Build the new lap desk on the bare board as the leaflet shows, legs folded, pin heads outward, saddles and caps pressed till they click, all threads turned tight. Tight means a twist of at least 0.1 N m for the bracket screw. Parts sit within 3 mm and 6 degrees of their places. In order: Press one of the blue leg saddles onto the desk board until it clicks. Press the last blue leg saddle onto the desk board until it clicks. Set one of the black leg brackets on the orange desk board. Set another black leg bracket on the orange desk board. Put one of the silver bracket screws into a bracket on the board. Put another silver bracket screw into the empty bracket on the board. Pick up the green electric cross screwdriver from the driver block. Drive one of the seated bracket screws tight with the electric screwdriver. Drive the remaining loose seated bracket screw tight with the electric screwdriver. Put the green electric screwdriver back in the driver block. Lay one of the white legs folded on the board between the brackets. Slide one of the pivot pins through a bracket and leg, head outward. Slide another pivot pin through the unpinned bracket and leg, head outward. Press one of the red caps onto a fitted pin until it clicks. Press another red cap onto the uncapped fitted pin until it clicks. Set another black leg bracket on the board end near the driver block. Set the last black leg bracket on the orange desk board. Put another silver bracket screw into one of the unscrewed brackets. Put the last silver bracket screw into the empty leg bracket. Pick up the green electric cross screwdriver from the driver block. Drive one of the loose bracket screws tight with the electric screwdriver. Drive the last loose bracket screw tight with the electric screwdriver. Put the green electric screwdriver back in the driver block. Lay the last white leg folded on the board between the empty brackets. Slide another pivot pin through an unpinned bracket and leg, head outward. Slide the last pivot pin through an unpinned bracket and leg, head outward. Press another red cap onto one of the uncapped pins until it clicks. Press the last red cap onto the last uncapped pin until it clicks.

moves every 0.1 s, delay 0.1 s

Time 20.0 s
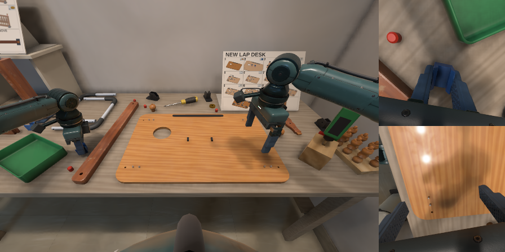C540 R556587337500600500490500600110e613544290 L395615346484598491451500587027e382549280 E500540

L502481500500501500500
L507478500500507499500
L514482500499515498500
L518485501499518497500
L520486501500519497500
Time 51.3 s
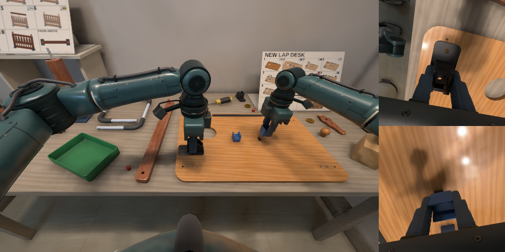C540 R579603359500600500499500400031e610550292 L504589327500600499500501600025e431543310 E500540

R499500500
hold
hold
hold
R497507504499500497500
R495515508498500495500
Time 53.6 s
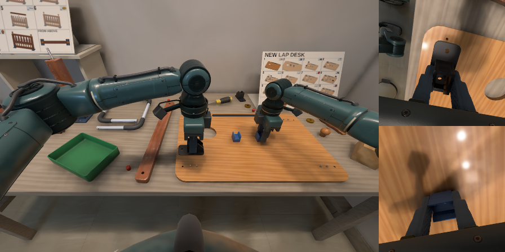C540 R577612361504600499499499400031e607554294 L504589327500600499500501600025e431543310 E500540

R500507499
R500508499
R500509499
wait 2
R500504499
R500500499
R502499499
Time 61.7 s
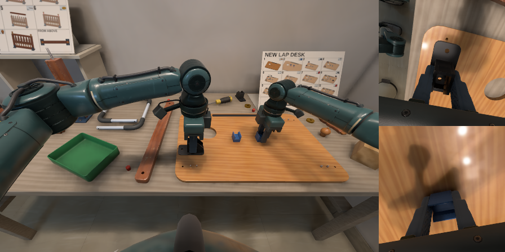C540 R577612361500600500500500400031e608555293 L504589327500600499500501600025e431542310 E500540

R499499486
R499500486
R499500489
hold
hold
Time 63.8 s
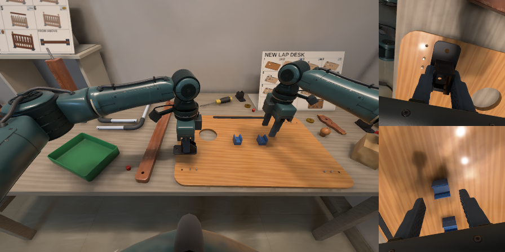C540 R577594356500600500499500400053e612548291 L499596334500600500500500600025e428546310 E500540

R501494500 L500500500
hold
hold
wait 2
L504508491500501500500
L507517483501501501500
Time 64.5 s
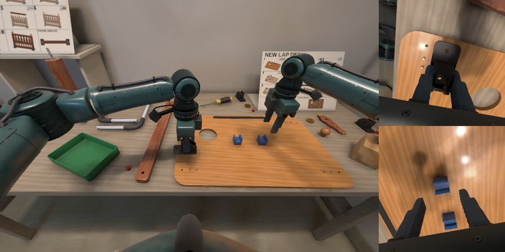C540 R577592356500600500499500400053e612546291 L499596334500600500500500600025e427546310 E500540

L509521479501502501500
L509520480
L506520486
L503518493
L501514498
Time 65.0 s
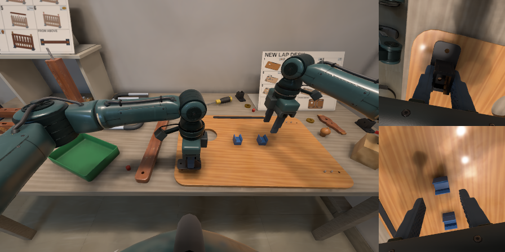C540 R577592356500600500499500400053e612546291 L503606325499600501502499600025e429552310 E500540

L501510499
L500508500
L500507500
L500504500
L500503500500500501500
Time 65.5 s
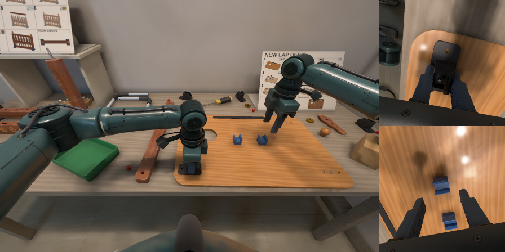C540 R577592356500600500500500400053e612546291 L504611324500600501502499600025e429555309 E500540

hold
hold
L499503500500500501524
hold
hold
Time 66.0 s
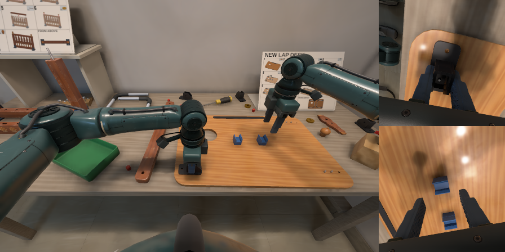C540 R577592356500600500500500400053e612546291 L504611324499600501502499600027e429555309 E500540

hold
hold
hold
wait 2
L500483500e499489501
L500467500e498480502
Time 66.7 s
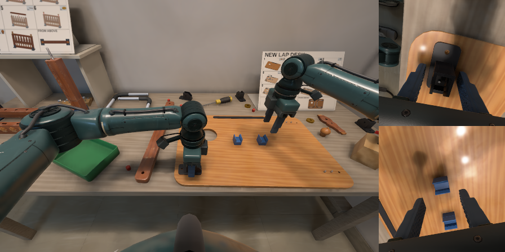C540 R577592356500600500499500400053e612546291 L503612324499600501502499600049e430555309 E500540

L500462500
L500468500
L501469500
L500472500
L500483500
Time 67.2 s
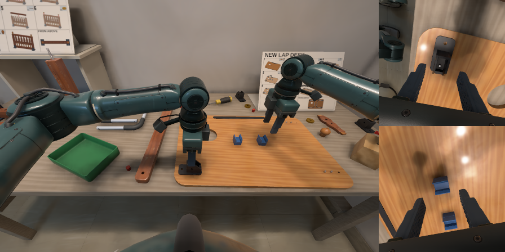C540 R577592356500600500500500400053e612547291 L504595324499600501502499600049e430546310 E500540

L500494500
hold
hold
B501500503
B502499510
B505498522
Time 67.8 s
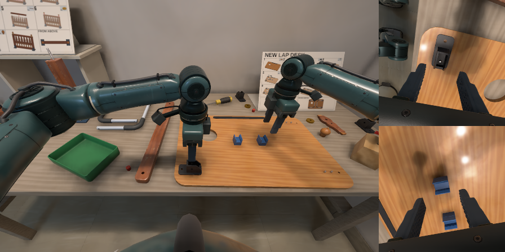C540 R577592356500600500499500400053e612547291 L503591324499600501502499600049e430544310 E500540

B508497534
B511496545
B513496555
B514495564
B516494570
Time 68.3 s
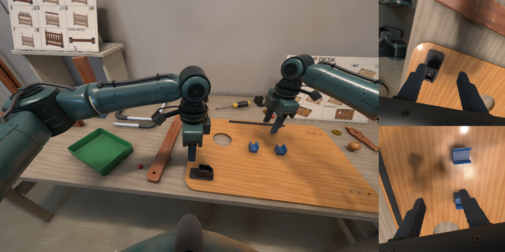C540 R577592356500600500500500400053e612547291 L503591324499600501502499600049e430544310 E500540

B517494576
R500500500 B519494579
B519494581
B519494580
B518494579
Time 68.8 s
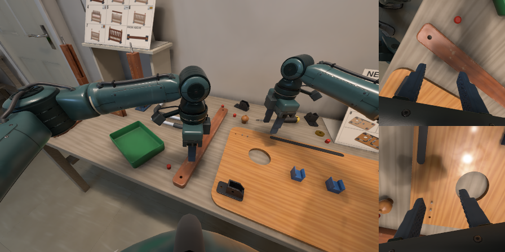C540 R577592356500600500499500400053e612547291 L504591324499600501502499600049e430544310 E500540

B517494575
B516494570
B514495562
B512496553
B510497543
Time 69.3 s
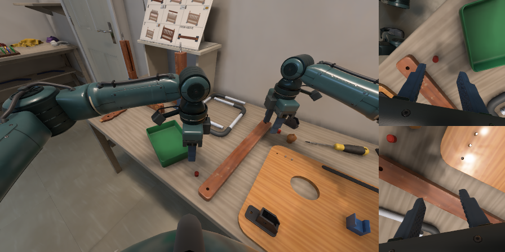C540 R577592356500600500499500400053e612546291 L503591324499600501502499600049e430544310 E500540

B508497533
B505498522
hold
hold
hold
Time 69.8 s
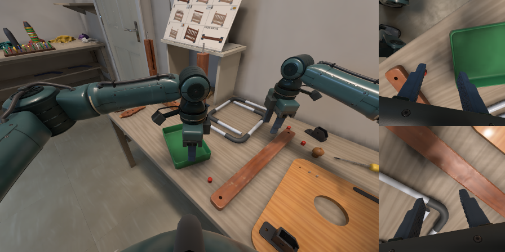C540 R577592356500600500500500400053e612546290 L504591324499600501502499600049e430544310 E500540

hold
hold
R521500500503507501500
R542499500506514503500
R553499500507518504500
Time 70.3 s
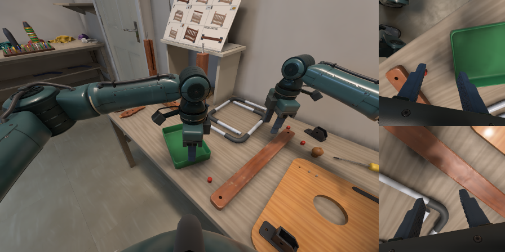C540 R580592356499600502496502400053e614547289 L504591324499600501502499600049e430544310 E500540

R549499500506518504500
R547499501506518504500
R547500500506518505500
R545500501506518506500
R542501502506517506500e511497481
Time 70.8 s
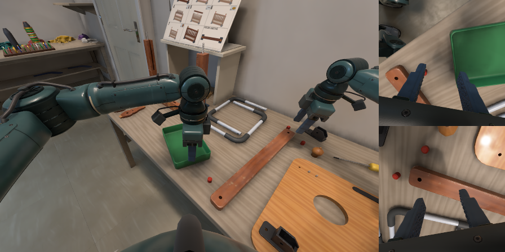C540 R606591356494599515464511407053e624548276 L504591324499600501502499600049e430544310 E500540

R540502503506517506500
R538503504506517507500
R535506505505517507500
R532506507505517508500
R530508508505517508500
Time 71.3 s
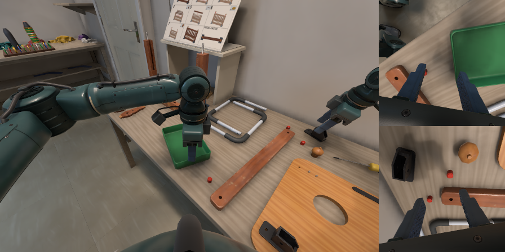C540 R626593358489596527436514425053e628548269 L503591324499600501502499600049e430544310 E500540

R528509508505516509500
R525512510505516509500
R523513511505516510500
R520515512505516510500
R517516512504514510500
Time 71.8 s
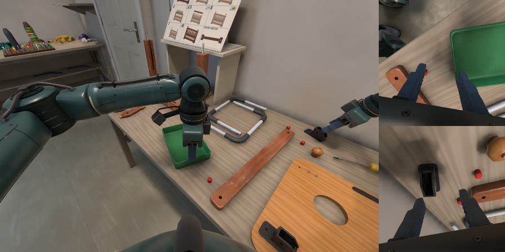C540 R640598362483590540415506448053e628551269 L504591324499600501502499600049e430544310 E500540

R510511508503509506500
hold
hold
hold
R498510504500499500500
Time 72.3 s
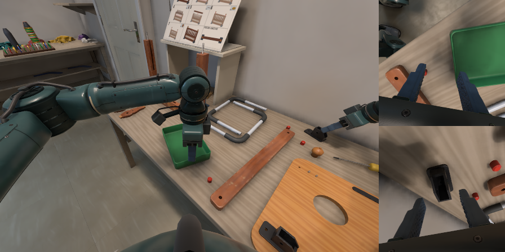C540 R645602366480586546408500461053e626553272 L504591324499600501502499600049e430544310 E500540

R496519507500498500500
R495521509499498500500
R496517508
R496514507
R497512506
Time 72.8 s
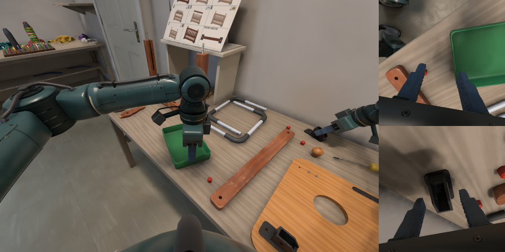C540 R643610369479587545409500459053e622556277 L504591324499600501502499600049e430544310 E500540

hold
R500502501
hold
hold
R500500500500499500460
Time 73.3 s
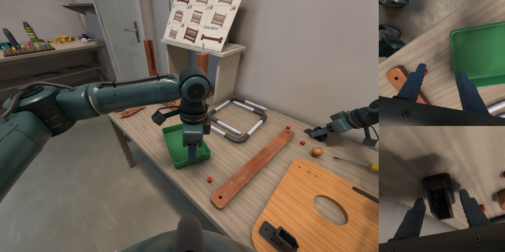C540 R643613370479587545409500459053e621558279 L504591324499600501502499600049e430544310 E500540

R500500500500499500460
R499500500500500500460
R499500500500500500461
hold
hold
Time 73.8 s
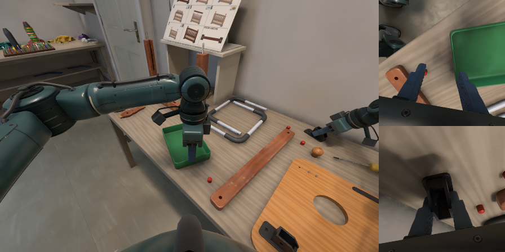C540 R642613370479587545409500458026e621558279 L504591324499600501502499600049e430544310 E500540

hold
hold
R500490500
R499481500500499499500
R493476497499493498500
R485477493498485497500
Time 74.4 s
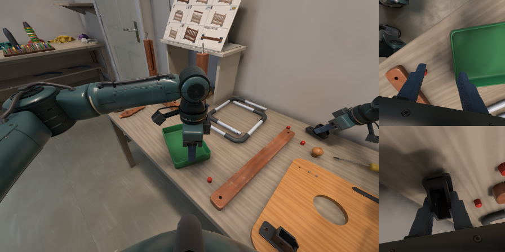C540 R642608370479587545410501457025e621556278 L504591324499600501502499600049e430544310 E500540

R479479491497481497500e503489498
R475480490497481498500e504487498
R472482489497481498500e504490497
R471484488498480499500
R470486488498480500500
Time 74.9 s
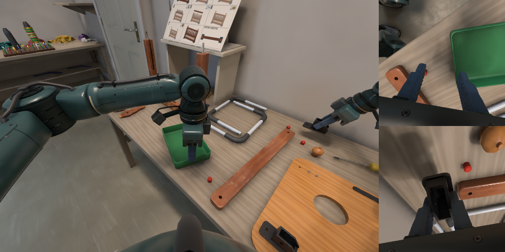C540 R630597365471590532429502429025e624551276 L503591324499600501502499600049e430544310 E500540

R469488487498480500500
R468489488499480500500
R469490488499480501500
R469491487499480503500
R468492487500480503500
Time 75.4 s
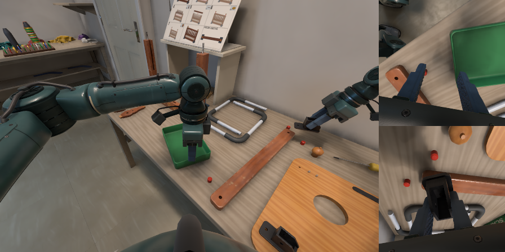C540 R614592359461591518459500409025e624550275 L504591324499600501502499600049e430544310 E500540

R467494487500481503500
R466494486500481504500
R464494485501481505500
R465494486501482505500
R477496491501489503500
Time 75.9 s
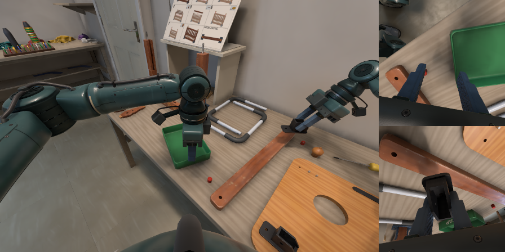C540 R596588351452588503493500400025e624550276 L504591324499600501502499600049e430544310 E500540

R491498497500496502500
hold
R501500500
hold
B501502497
B503506492
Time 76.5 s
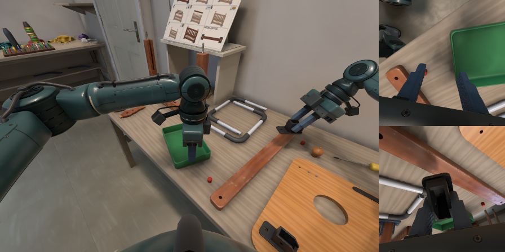C540 R592587350449586500500500400025e624551276 L504591324499600501502499600049e430544310 E500540

B506510485
B509514479
B512518473
B515522468
B517525463
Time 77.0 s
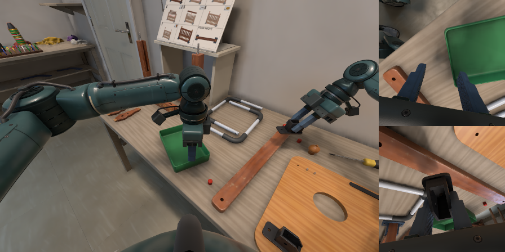C540 R592587350449586500500500400025e624551276 L503591324499600501502499600049e430544310 E500540

B518528458
B520531454
B522533450
B524535448
B525536446
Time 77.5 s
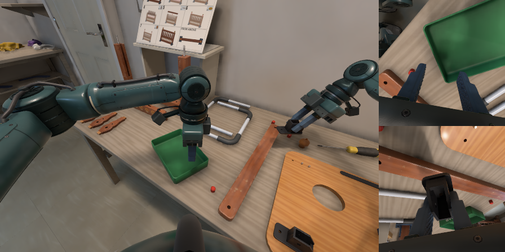C540 R592587350449586501499500400025e624551276 L504591324499600501502499600049e430544310 E500540

B526537443
B526538442
B526538442
B526538442
B526538443
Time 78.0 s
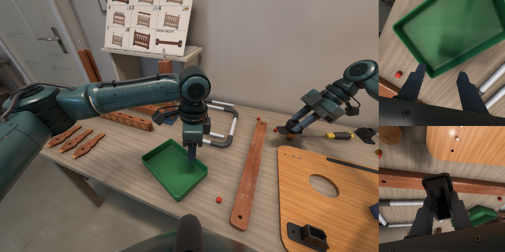C540 R592587350449586500499500400025e624551276 L504591324499600501502499600049e430544310 E500540

B525537445
B524535447
B522533450
B521531453
B519528458
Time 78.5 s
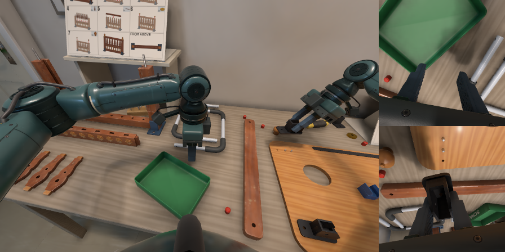C540 R592587350449586500499500400025e624551276 L504591324499600501502499600049e430544310 E500540

B517525462
B514522467
B512519472
B509515478
B507511485
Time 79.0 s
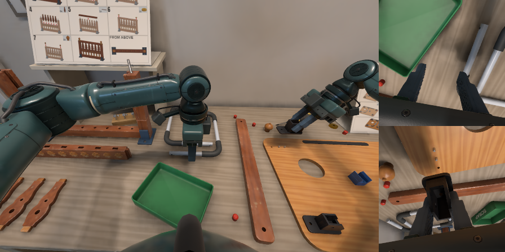C540 R592587350449586500500500400025e624551276 L504591324499600501502499600049e430544310 E500540

B504506491
hold
hold
hold
hold
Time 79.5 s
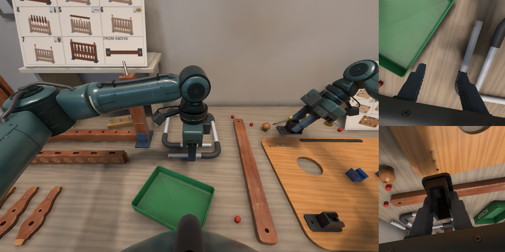C540 R592587350449586500500500400025e624551276 L503591324499600501502499600049e430544310 E500540

L497500501501501500496
L481498506504506500500
L464497511507512501497
L454497515508516502500
L452499516508517503500
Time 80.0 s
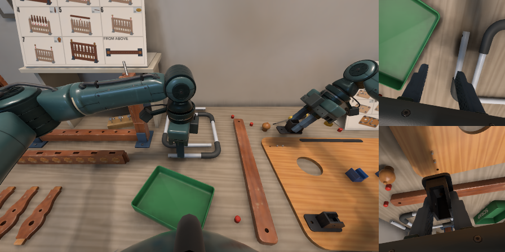C540 R592587350449586500500500400025e624551276 L494590327498600508514492599042e423543309 E500540

L451500517508516503500
L450501517508516503494e457497478
L450502517508515504500e459497476
L450503517508515505497e462498474
L450504518508515506500
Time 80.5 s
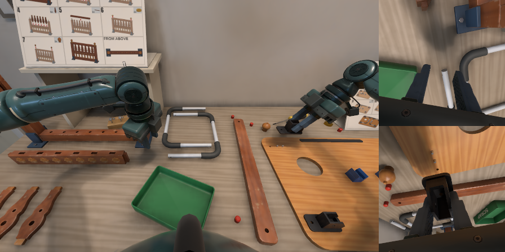C540 R592587350449586500500500400025e624551276 L468591336497597523542480589033e401543298 E500540

L450504519508515507495
L451506520508515507500
L452507522508515508500
L454507525507515509500
L457508527507514509500
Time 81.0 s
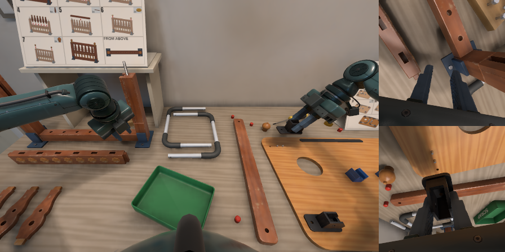C540 R592587350449586500500500400025e624551276 L442593347493592538567477570028e385544284 E500540

L460509530507514509500
L463510533507514510500
L467510537507514511500e500500500
L469511540506513511500
L472511543506513511500
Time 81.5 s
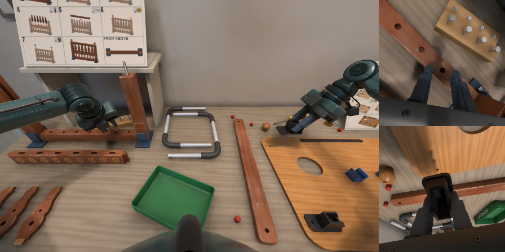C540 R592587350450586500500500400025e624551276 L422598364488586550586484548028e380545278 E500540

L474512545506512512500
L477512547506512512500
L479511545506511511500
L487507529504507507500
L496503511
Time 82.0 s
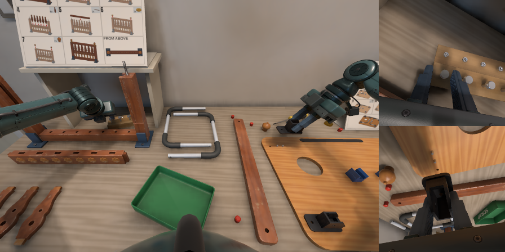C540 R592587350450586500500500400025e624551276 L409604386483577561596499528028e386548285 E500540

hold
hold
hold
hold
L502500500
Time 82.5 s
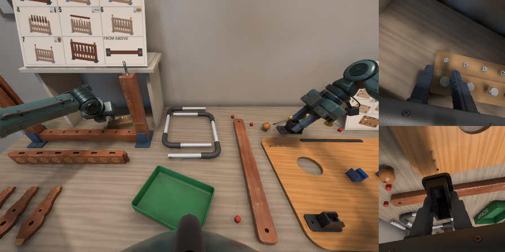C540 R592587350449586500500500400025e624551276 L409605388483577562596500527028e387549286 E500540

hold
hold
hold
L500506509500501501500
L499512518501501501500
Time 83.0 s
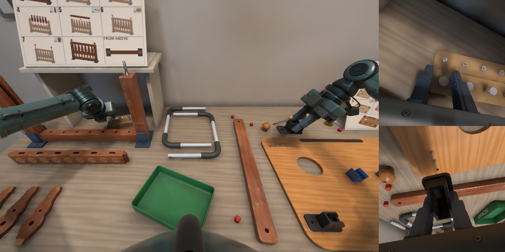C540 R592587350449586500500500400025e624551276 L409605388483577562596500527028e387549286 E500540

L498515520
L497513517
L497510514
L498508510500500501500
L499505506
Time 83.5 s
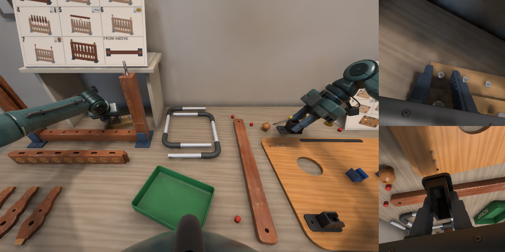C540 R592587350450586500500500400025e624551276 L408611397482576562596501527028e394552292 E500540

hold
L499500500
hold
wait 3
L499500500
hold
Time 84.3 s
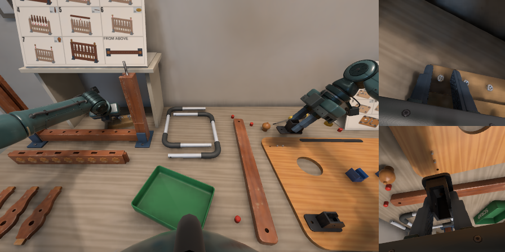C540 R592587350449586500500500400025e624551276 L408612398482576562596501526028e395553293 E500540

hold
hold
hold
L501500500500500500472
hold
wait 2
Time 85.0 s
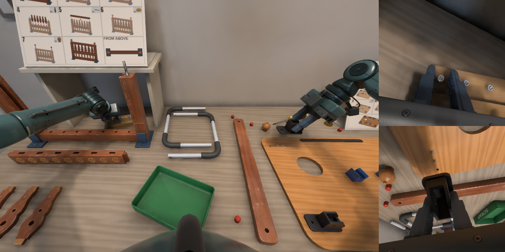C540 R592587350449586500500500400025e624551276 L408612398482576562596501527018e395553293 E500540

hold
hold
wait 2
R506509488 L500496500
R512519477500501499500 L500492500
R513527475 L500488500
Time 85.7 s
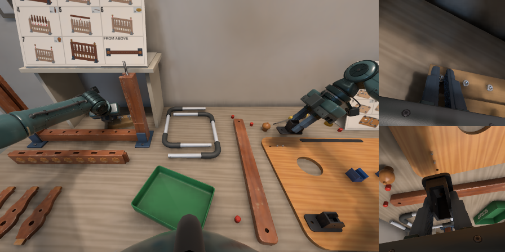C540 R593588348450586500500500400025e625551274 L408612398482576562596501526009e395553293 E500540

R509528481 L497489498
R504519490499500500500 L483492486501500500500e482492485
R502507496 L467494472502500500500e468492470
R500500499 L459492464503500499500e462493459
L462490463503500499500e466494458
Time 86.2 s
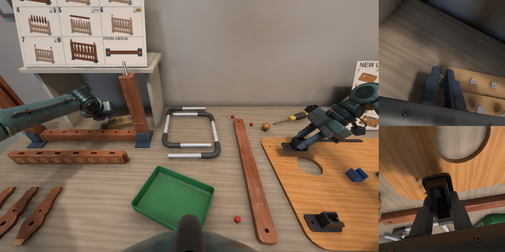C540 R597599340450587500499500400025e629553266 L401607392481575564596501527009e388550287 E500540

L476479465503500500500
L493470467
L515467472
L532469479498500500500
L545476485497500500500
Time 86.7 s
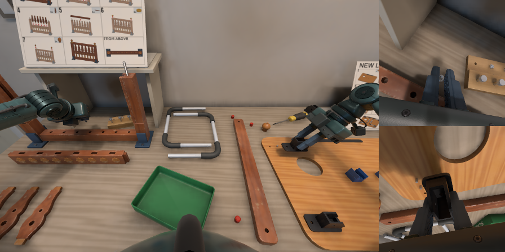C540 R597599340450587500499500400025e629553266 L392595374482572567596499526009e374546268 E500540

L551483488496500500500
L553488490497500500500
Re500501500 L550491492497500500500e514493523
L532495495
L512499498
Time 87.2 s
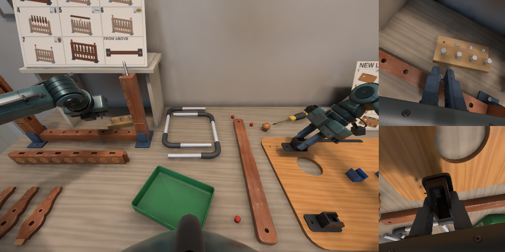C540 R597599340450587500499500400025e629553266 L418586368482575563596501527009e379542275 E500540

hold
hold
R495505510
R489509520501500500500
R485512525
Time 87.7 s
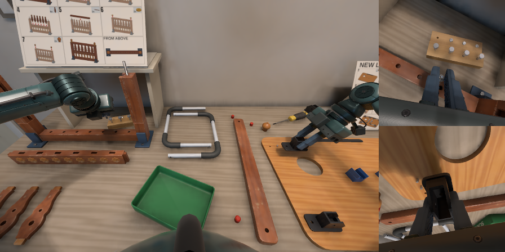C540 R596599342450587501498500400025e628554267 L421586367482576563596501527009e379542277 E500540

R487512523
R491514516
R495515509501501500500
R499513503
R500509500
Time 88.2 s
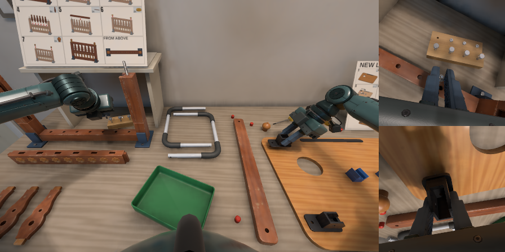C540 R591606351450587501498501400025e623558276 L421586367482576563596501527009e380542277 E500540

R500508500
R500507500
R500505500
hold
hold
